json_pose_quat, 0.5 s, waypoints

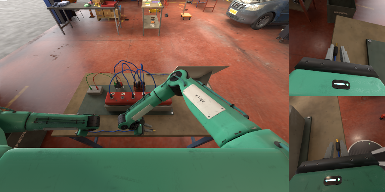R 351 -39 40, 1 -77 -64, -100 -2 1, 21. L 341 458 39, -1 77 -64, 100 2 0, 21. Base. Head 0 53. Camera 129 3 711, 60 0 -80, 0 -100 0
{"right": {"position": [0.351, -0.039, 0.040], "rotation": [0.298, 0.648, -0.633, 0.300], "gripper": 0.021}, "left": {"position": [0.341, 0.458, 0.039], "rotation": [0.301, -0.635, -0.647, -0.297], "gripper": 0.021}, "base": [0.000, 0.000, 0.000], "head": [0.000, 0.919]}

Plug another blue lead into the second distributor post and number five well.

{"right": {"position": [0.352, -0.040, 0.013], "rotation": [0.297, 0.649, -0.633, 0.300]}, "left": {"position": [0.341, 0.457, 0.013], "rotation": [0.300, -0.636, -0.646, -0.297]}}
